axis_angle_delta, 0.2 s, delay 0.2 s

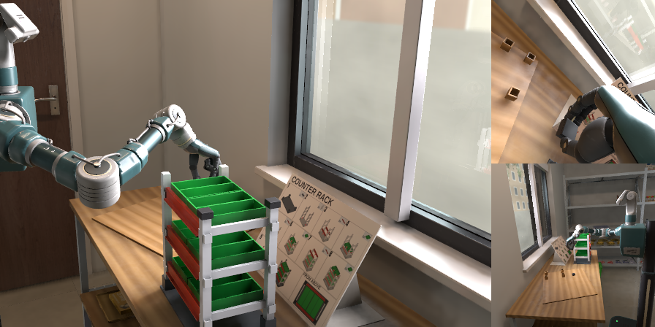R 607 -122 241, 6 -16 -98, 95 31 0, 22, tips 15 27 124, 24 64 126, 6 65 125, -10 43 56, -22 42 51. Base. Camera 394 -1628 776, 21 93 -30, 98 -21 2

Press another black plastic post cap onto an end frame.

position: 1.3 -7.1 9.7; rotation: -0.08 0.03 -1.00 3.5; gripper: 0.7; thumb: 0.2 1.6 -0.4; index: -0.1 -0.9 -0.2; middle: 0.0 -0.7 -0.2; ring: 0.0 -0.1 0.0; little: 0.1 0.0 0.0
